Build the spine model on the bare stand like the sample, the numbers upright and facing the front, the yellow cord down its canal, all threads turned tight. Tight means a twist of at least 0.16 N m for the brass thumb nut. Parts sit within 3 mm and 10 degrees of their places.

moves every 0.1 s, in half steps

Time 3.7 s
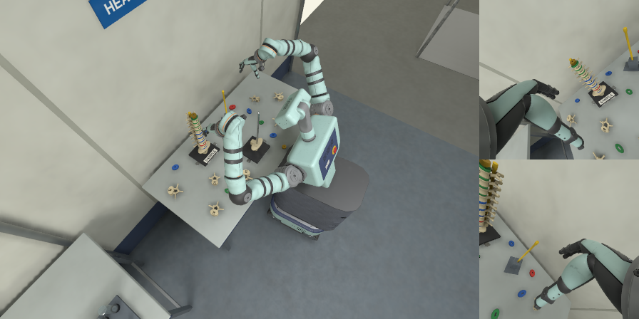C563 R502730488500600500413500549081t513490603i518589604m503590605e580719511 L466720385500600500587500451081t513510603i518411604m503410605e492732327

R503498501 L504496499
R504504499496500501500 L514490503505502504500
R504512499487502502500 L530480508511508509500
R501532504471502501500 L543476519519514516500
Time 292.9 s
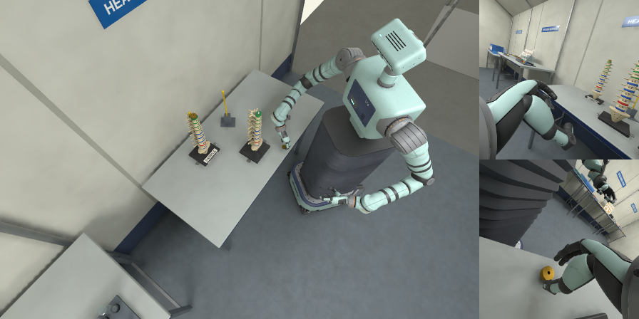C563 R556832442501600500541500409038t513514605i520564605m505565605e588776518 L594797353444539573582520553035t513493593i513428593m505463562e703772361

R502528496t500505500i500495500m500495500
R502516499i500495500m500495500
R503506501t500504500i500495500m500495500
Rt500505500i500495500m500495500
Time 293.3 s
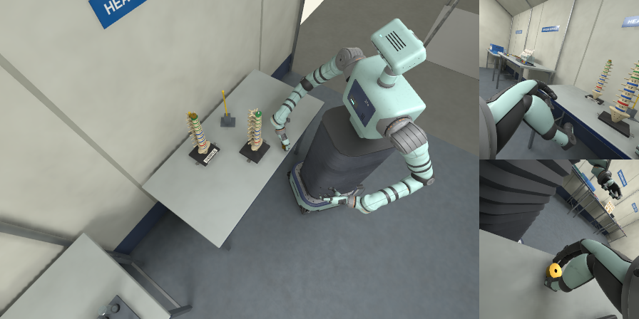C563 R556837441500600500541500409028t513518605i520559605m505559605e589777515 L594797353444539573582520553035t513493593i513428593m505463562e703772361

Rt500505500i500495500m500495500
Rt500505500i500495500m500495500
Rt500503499i500499499m500499499
Rt501510497i499496498m500497498
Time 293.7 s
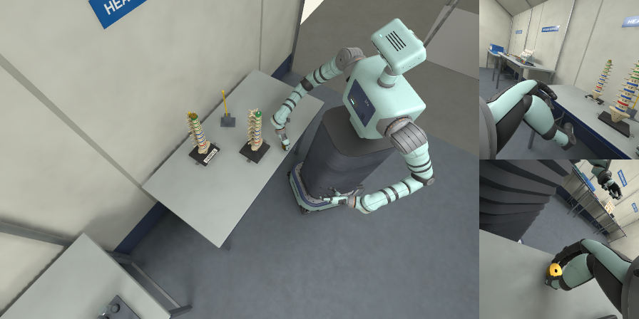C563 R556837441500600500541500409022t513520605i520555606m505556606e589777516 L594797353444539573582520553035t513493593i513428593m505463562e703772361

Rt501516495i499494498m500494497
Rt501517495i499492498
Rm500493498
Ri499491498
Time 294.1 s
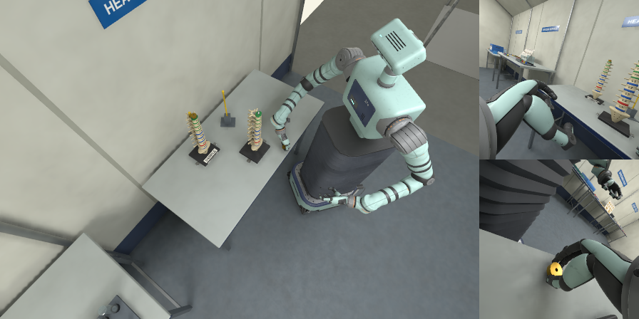C563 R556837442500600500541500409020t513523604i520556605m506556605e589777516 L594797353444539573582520553035t513493593i513428593m505463562e703772361

R500494500
R500484500m499492497
R501470502
R503446501503502501500e490490514
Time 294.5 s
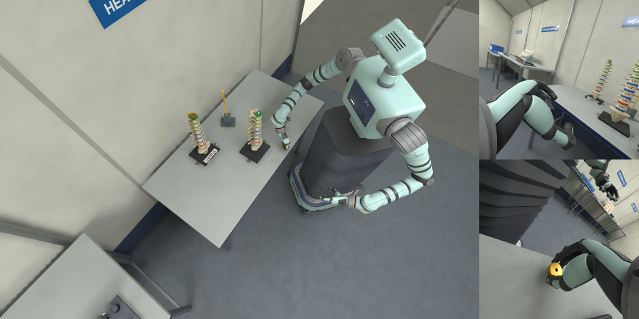C563 R556832442500600500541500409020t513523604i520555605m505555605e589776517 L594797353444539573582520553035t513493593i513428593m505463562e703772361

R502422499508504502500e481482518
R499402498513508501500
R496388498516510501500
R493384497516510501500
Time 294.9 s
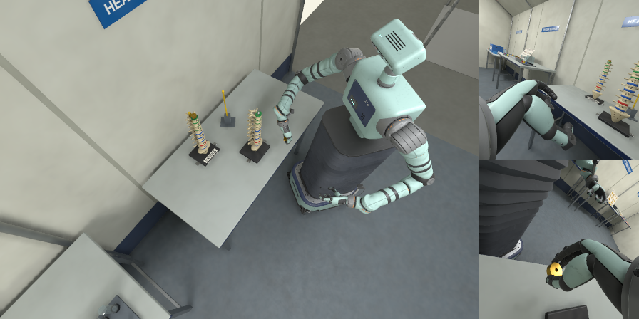C563 R556814441499600509536509407020t513523604i520555605m505555605e581770521 L594797353444539573582520553035t513493593i513428593m505463562e703772361

R491384497516510499500
R487382495516510499500e429432493
R484382494514510500500e430426487
R479384495514510500500e432416486
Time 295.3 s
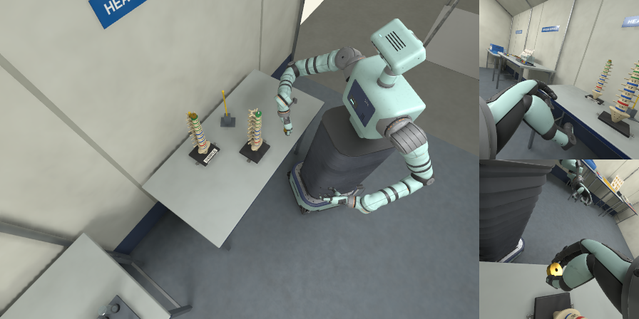C563 R552785441500598522527521406020t513523604i520555605m505555605e566755520 L594797353444539573582520553035t513493593i513428593m505463562e703772361

R475386495512508499500e438410484
R471386496509506499500e447410483
R466388497506504498500e455412480
R458390495e464416479
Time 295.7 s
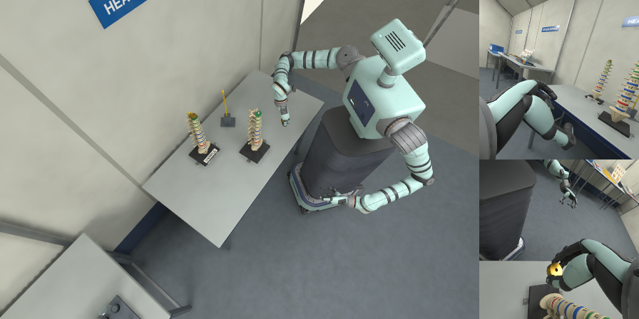C563 R545761440501596528524527407020t513523604i520555605m505555605e554735517 L594797353444539573582520553035t513493593i513428593m505463562e703772361

R451392495e472424478
R441400495496496501500
R433408495488492501500
R424420496481488501500t503515496i498491497m500493498
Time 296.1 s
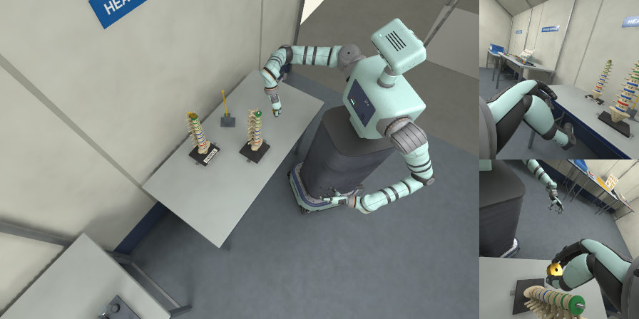C563 R531740438501598522528521406020t513523604i520555605m505555605e549720512 L594797353444539573582520553035t513493593i513428593m505463562e703772361

R420436497477486502500
R424462496476484500500
R437484497476484500500
R457500498481488501500
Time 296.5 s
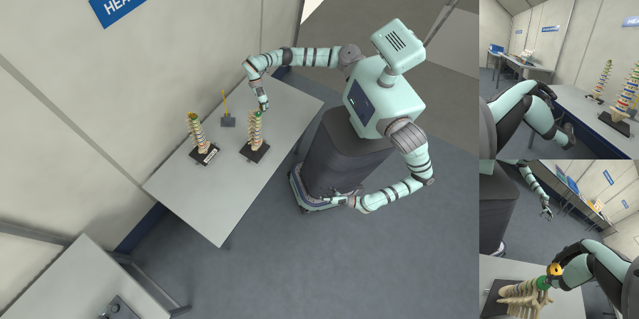C563 R515733436500600504539504408020t514522604i520555605m505555605e547718505 L593797353444539573582520553035t513493593i513428593m505463562e703772361

R474510501488492501500
R490508502
R500502500498500501500
R503500501
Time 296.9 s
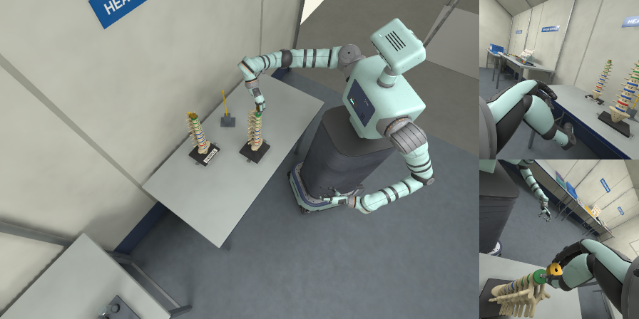C563 R513735436500600500541500409020t514522604i520555605m505555605e547720503 L594797353444539573582520553035t513493593i513428593m505463562e703772361

Rt500516495
hold
hold
hold
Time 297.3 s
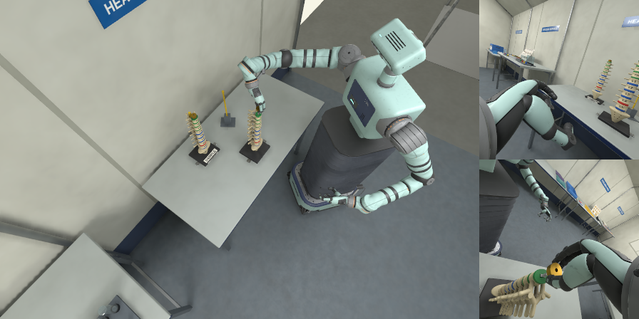C563 R513735436500600500541500409020t513522604i520555605m505555605e547720503 L594797353444539573582520553035t513493593i513428593m505463562e703772361

R504502502
R504506502
R501508502
R501508502
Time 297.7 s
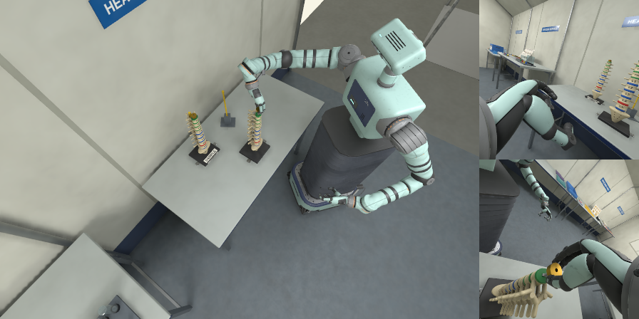C563 R513737436500600500540500409020t513522604i520555605m505555605e547721504 L594797353444539573582520553035t513493593i513428593m505463562e703772361

R503508501
R503508501
R501508502
R504508502
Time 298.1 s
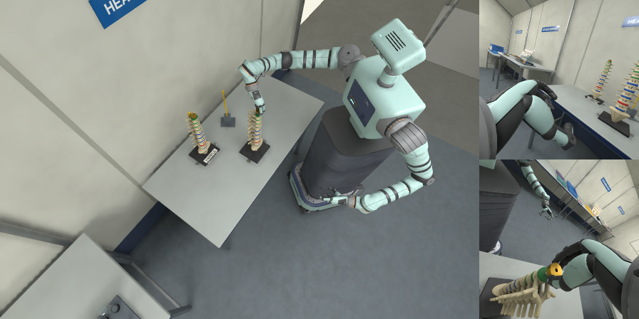C563 R513739436500600500541500409020t513522604i520555605m505555605e547723504 L594797353444539573582520553035t513493593i513428593m505463562e703772361

R504506502
hold
R503498501
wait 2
R503498501500540500500e509522523
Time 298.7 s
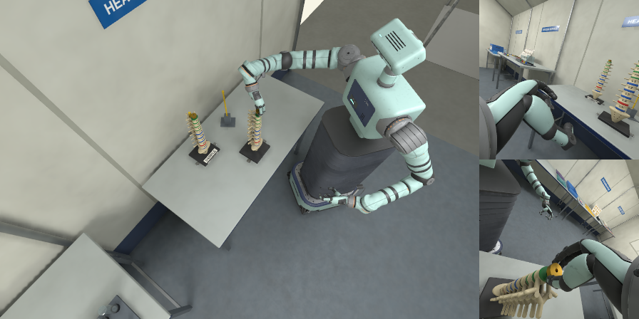C563 R513740436500600500540500409020t512522604i520555605m505555605e548724504 L594797353444539573582520553035t513493593i513428593m505463562e703772361

R503496501500582500500
R503496501498596501500t503518495m500493497
R503498501498598501500
R503498501500598500500e512490538
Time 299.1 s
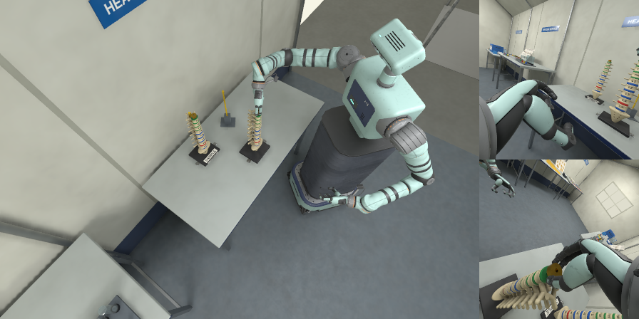C563 R513740436500600500475500403020t512522604i520555605m505555605e551727515 L594797353444539573582520553035t513493593i513428593m505463562e703772361

R502496499500598500500
R502496499498598501500e497470507
R503498501498598501500
R503496501500598500500
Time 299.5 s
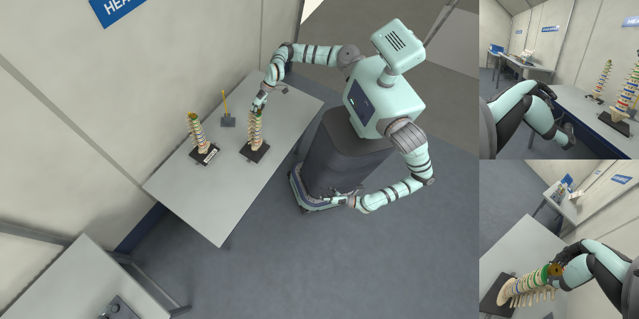C563 R513741436500600500416500445020t512523604i520555605m505555605e551720517 L594797353444539573582520553035t513493593i513428593m505463562e703772361

R502496499500600500500
R502496499501600502500
R503496501501592502500
R503496501501556502500
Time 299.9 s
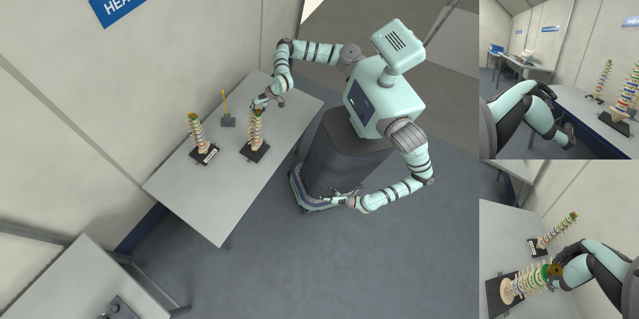C563 R513741436500600499401500515020t512523604i520555605m505555605e547706507 L594797353444539573582520553035t513493593i513428593m505463562e703772361

R501496502503520501500
hold
hold
R503496501500498500500t503513497i499493498m500494498
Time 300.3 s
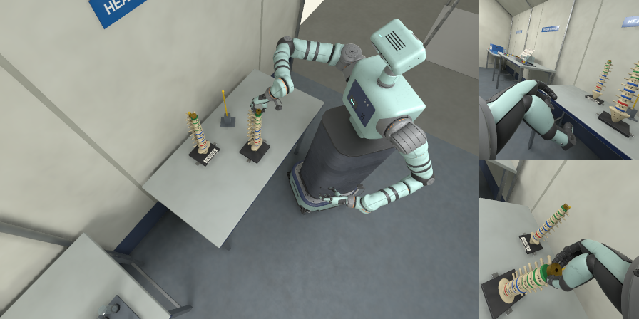C563 R513740436500600500403499524020t512523604i520555605m505555605e547704505 L594797353444539573582520553035t513493593i513428593m505463562e703772361

Rt501504499i500498499m500498499
R503496501500498500500t500499500i500501500m500501500
R503496501500488500500t500499500i500501500m500501500
R503498501499448498500t500498500i500502500m500502500e506554533
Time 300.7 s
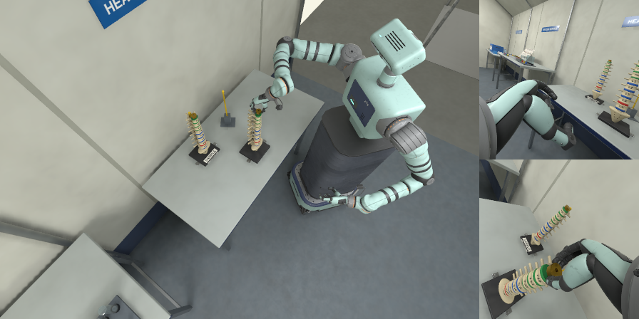C563 R513740436499600500402499520023t512521604i520557605m505557605e547705505 L594797353444539573582520553035t513493593i513428593m505463562e703772361

R503498501499406498500
R502498503500388500500
R502496503501384502500
R501498502498382501500
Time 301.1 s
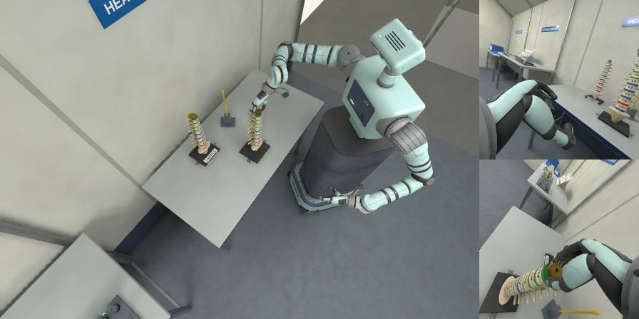C563 R513740436501600501411501455026t512520604i520558605m505558605e551720517 L594797353444539573582520553035t513493593i513428593m505463562e703772361

R501498502497384499500e509548503
R501498502498384501500
R502498499500382500500
R502496499500382500500e481498438
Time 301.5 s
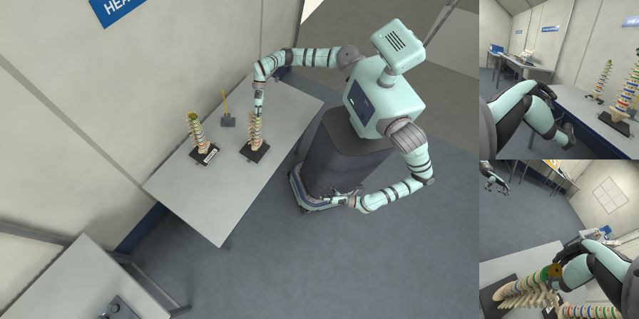C563 R513741437501600500490500401026t512520604i520558605m505558605e551727513 L594797353444539573582520553035t513493593i513428593m505463562e703772361

R503496501498392501500
R503496501498432501500
hold
Rt500501500
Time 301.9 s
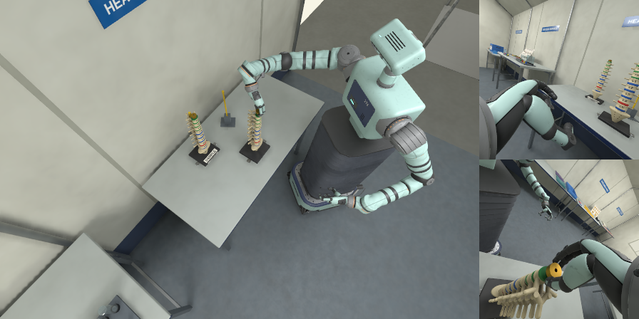C563 R513740436501600499541499409027t512519605i520558605m505558605e548724504 L593797353444539573582520553035t513493593i513428593m505463562e703772361

R504496502501500502500
Ri500498500m500497500
R502498499500502500500i500496500m500495500
hold
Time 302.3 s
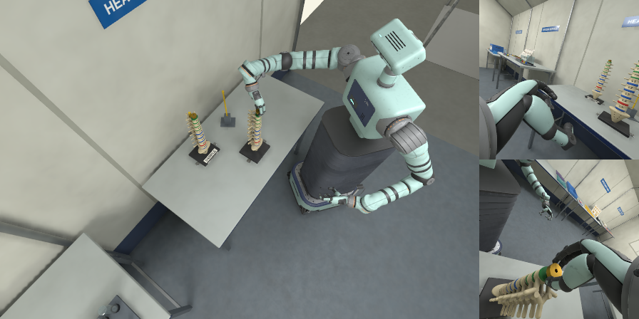C563 R513740436500600500541500409024t512519605i520556605m505556605e548724504 L594797353444539573582520553035t513493593i513428593m505463562e703772361

R503498501500504500500i500496500m500495500
Ri500496500m501500500
R501498502500504500500i500496500m500501500
R501498502500512500500t501505499i500499500m500497499
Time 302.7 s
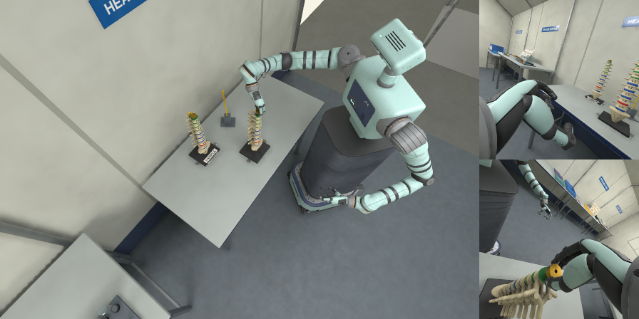C563 R513740436500600500539500408023t512519605i520553605m506555606e548725504 L594797353444539573582520553035t513493593i513428593m505463562e703772361

R501498502500550500500t501512498i499497499m499493498
R501498502501592502500m500494498
R502498503500612500500t501513497i499495498m500494498e520508561
R502498503498616501500t501514496i499494498m500493497
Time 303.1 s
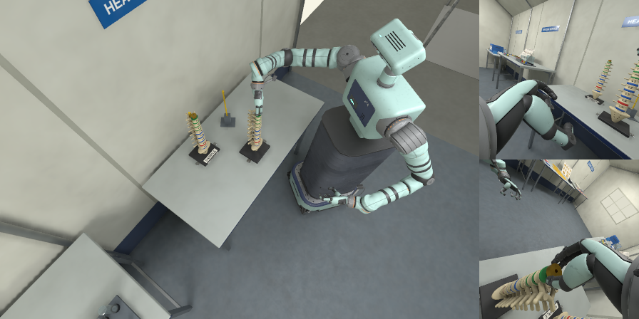C563 R513740436500600501491501400020t512521605i520553605m505554606e551727514 L594797353444539573582520553035t513493593i513428593m505463562e703772361

R503498501498616501500t502514496i499493498m500491497e506476530
R503498501500614500500t503515496i498492498m499490496
R503498501500616500500t503516495i498492497
R503496501500616500500
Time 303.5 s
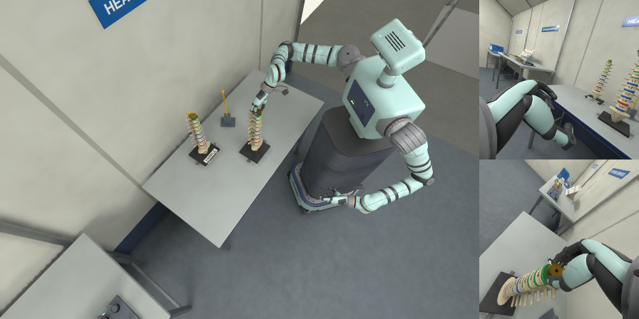C563 R513741436500600500412501452019t512522604i520553605m505555606e550718517 L593797353444539573582520553035t513493593i513428593m505463562e703772361

R503496501500616500500m500489496
R503496501501608502500e481428430
R504494502502568503500
R504494502501526502500
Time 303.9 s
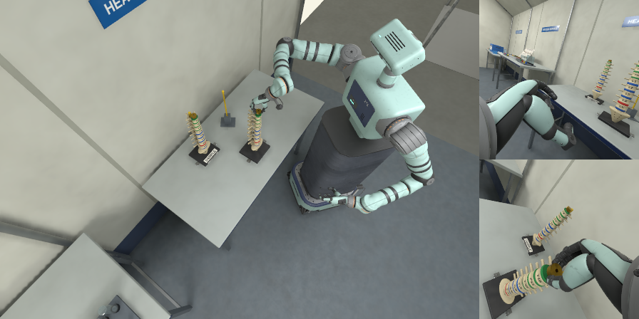C563 R513741436499600500402499522019t512522604i520554605m505555606e547705505 L593797353444539573582520553035t513493593i513428593m505463562e703772361

hold
hold
R503496501502498499500t501512497i499493498m500492497
R503496501502496499500t500504499i500498499m500497499
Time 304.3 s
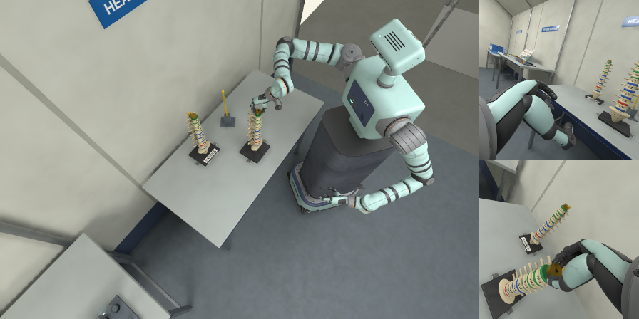C563 R513741436500600500403500524019t513522604i520554605m505555606e547704505 L593797353444539573582520553035t513493593i513428593m505463562e703772361

R503496501500496500500t499500500i500501500m500501500
R503496501500488500500t500499500i500501500m500501500
R504496499500448500500t500498500i500502500m500502500
R504498499499406498500
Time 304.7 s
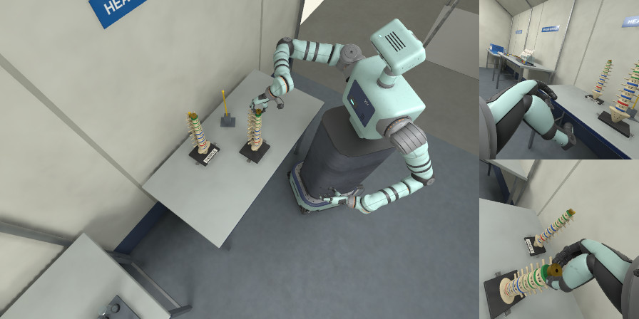C563 R513740436500600500400500506024t513520604i520556605m506557606e547708508 L594797353444539573582520553035t513493593i513428593m505463562e703772361

R502498503500388500500
R502498503501384502500t500500499e522570546
R502498503500384500500t500501500
R501498502500382500500
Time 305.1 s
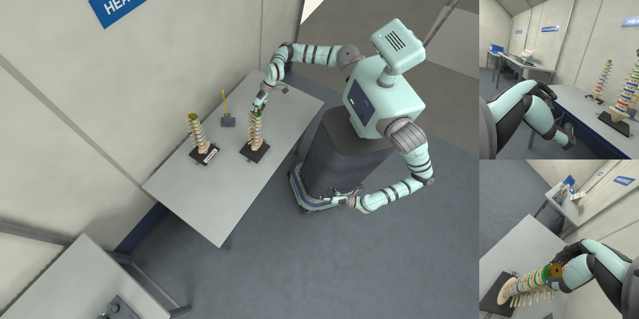C563 R513740436501600500430501428025t513520604i520557605m506558606e551723518 L594797353444539573582520553035t513493593i513428593m505463562e703772361

R501498502498382501500e498534480
R503498501498384501500
R501498502500384500500
R502496499501390502500
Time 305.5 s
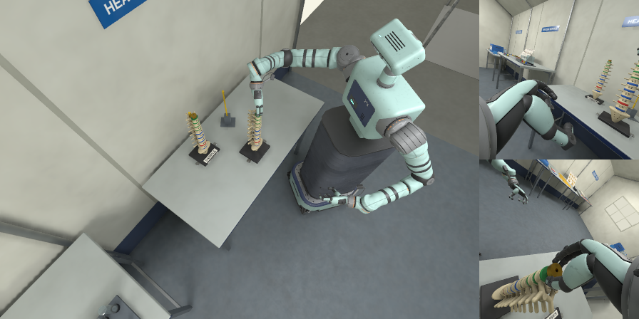C563 R513741437501600500511500401025t513520604i520557605m506558606e549726510 L594797353444539573582520553035t513493593i513428593m505463562e703772361

R503496498499432503500
R503496501498476501500
R504496502500496500500
hold
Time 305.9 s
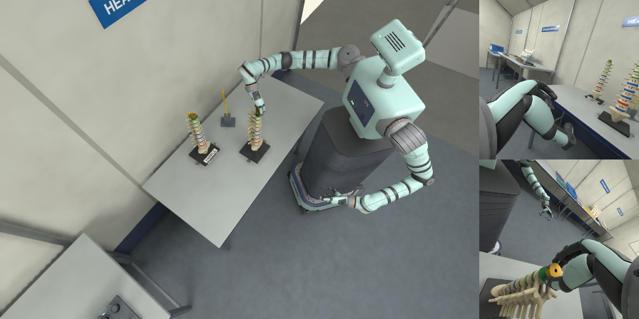C563 R513740436500600499541499409025t513520604i520557605m506558606e548724504 L594797353444539573582520553035t513493593i513428593m505463562e703772361

Rt500499500i500498500m500496499
Ri500496500m500494499
R501498502500504500500m500494499
Ri500496500m500500499
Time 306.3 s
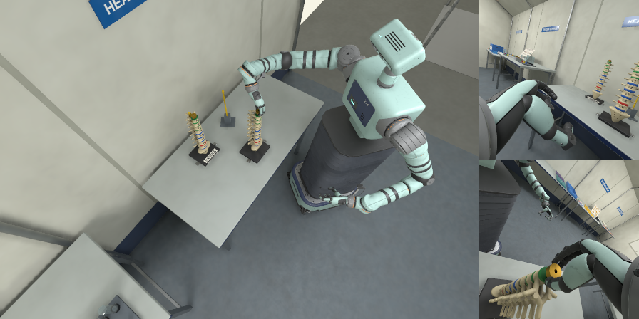C563 R513740436500600499540499408023t513519604i520555605m506555606e548724505 L594797353444539573582520553035t513493593i513428593m505463562e703772361

R502496503500504500500t500507499i499498499m500497498
Rt501514497i499496498m499494497
R501498502500512500500
R501498502501552502500t501511498i499495499m499493498e510518529
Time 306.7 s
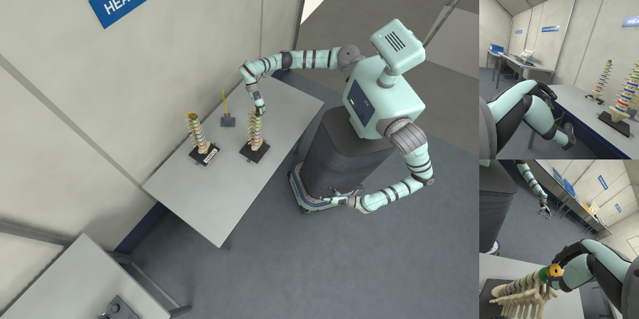C563 R513740436500600500537499407021t513521604i520554605m505555605e548724506 L594797353444539573582520553035t513493593i513428593m505463562e703772361

R501496502501592502500
R501496502500612500500t501511498i499494499
R501498502500616500500t501513497i499493498m500491497e514490549
R501498502498614501500t501515496i499492498
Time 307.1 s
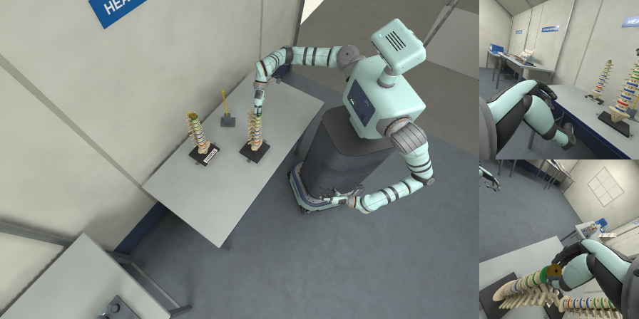C563 R513740436500600501460501409020t513522604i520554605m505555605e551725517 L594797353444539573582520553035t513493593i513428593m505463562e703772361

R503498501498616501500t501515495i499492497m500490496
R503498501498616501500e487452482
R503498501500616500500
R504498502500616500500
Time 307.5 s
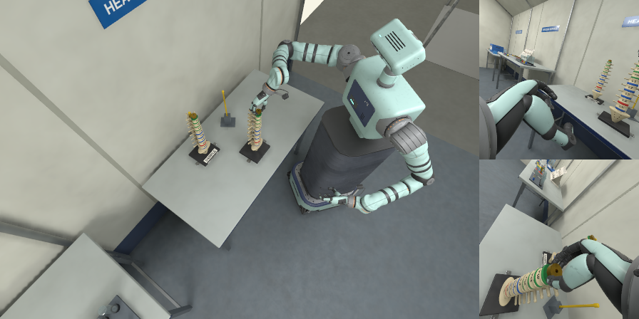C563 R513741436500600500408500462020t512522604i520553605m505555605e549715514 L593797353444539573582520553035t513493593i513428593m505463562e703772361

R504496502501608502500
R504494502501568502500
R504494502501524502500
hold
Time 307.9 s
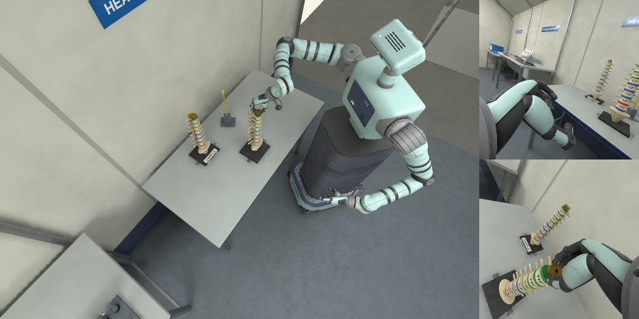C563 R513741436499600500403499524019t512522604i520554605m505556605e547704505 L593797353444539573582520553035t513493593i513428593m505463562e703772361

R504496502502500499500
hold
Rt501511497i499494498m500492497
Rt500504499i500498499m500497499
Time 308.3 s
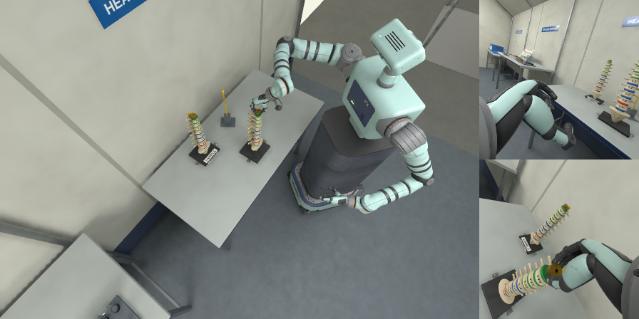C563 R513741436499600500403499524020t512522604i520554605m505556605e547703505 L594797353444539573582520553035t513493593i513428593m505463562e703772361

R504496502500498500500t500499500i500501500m500501500
R504496502500496500500t500499500i500501500m500501500
R503496501500488500500t500499500i500501500m500501500
R503498501501448497500t500499500
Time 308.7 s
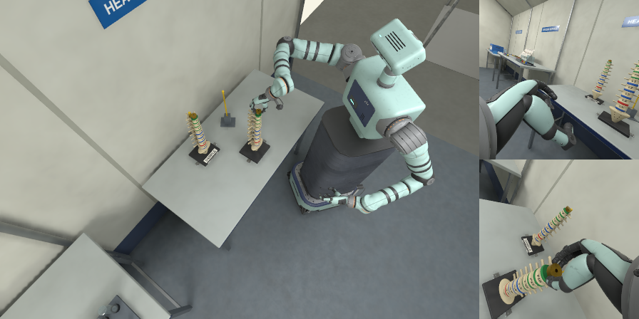C563 R513740436500600500401500514023t513521604i521556605m505558606e547704506 L594797353444539573582520553035t513493593i513428593m505463562e703772361

R504498502501406497500
R502498503500388500500t500500499e522582563
R502498503498384501500t500501500
R502498503498382501500m500499499
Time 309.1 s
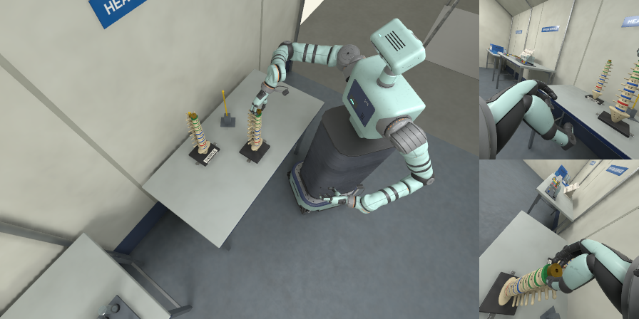C563 R513740436501600500416501445024t513521603i521556605m505558606e551720517 L594797353444539573582520553035t513493593i513428593m505463562e703772361

R501498502501382502500e508548502
R500498500501384502500
R502498499500384500500
R503496501500382500500i499499500
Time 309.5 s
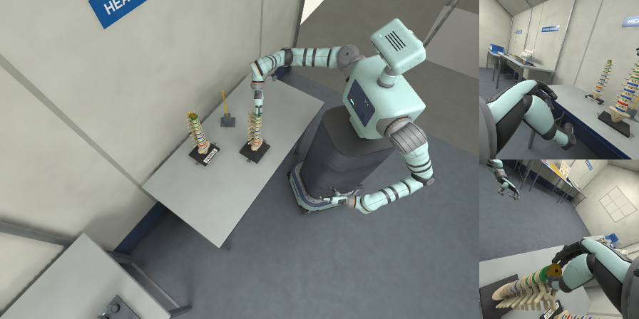C563 R513741436501600500489501401024t513521604i521556605m505558605e551726514 L594797353444539573582520553035t513493593i513428593m505463562e703772361

R503496501498390501500
R502496499498432501500t499500500
R503498501501476502500
R504498502
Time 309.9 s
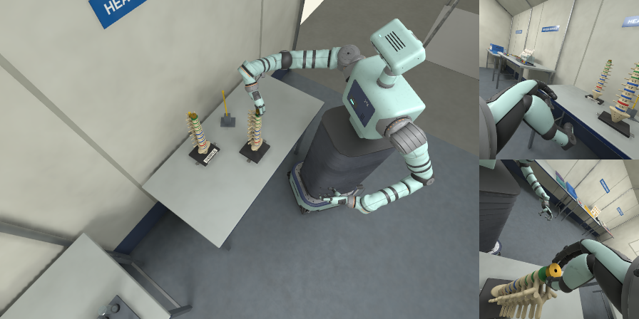C563 R513740436500600499541499409025t513520604i520556605m505558605e548723505 L593797353444539573582520553035t513493593i513428593m505463562e703772361

Rt499501500
Rt500499500i500499500m500498500
Ri500501500m500496500
R501498502500502500500
R501498502500504500500t501503500i499500500m500499500
